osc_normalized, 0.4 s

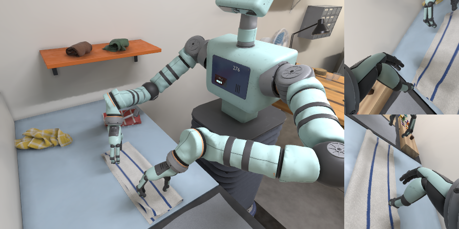R 557 -75 866, -1 -1 -100, 54 84 -1, 57, tips 13 5 105, 18 74 106, 3 74 105. L 537 157 900, 7 -3 -100, -94 33 -7, 50, tips 12 -8 104, 18 -71 106, 3 -71 105. Base. Camera 731 502 1414, -49 -69 -53, -82 57 3

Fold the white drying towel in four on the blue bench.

[-0.095, 0.176, -0.067, 0.015, -0.019, 0.389, -0.44, 0.000, 0.000, 0.000, 0.000, 0.000, 0.000, 0.000, 0.000, 0.000, -0.161, 0.052, 0.078, -0.031, -0.065, -0.105, -0.25, 0.000, 0.000, 0.000, 0.000, 0.000, 0.000, 0.000, 0.000, 0.000, 0.000, 0.000, 0.000]
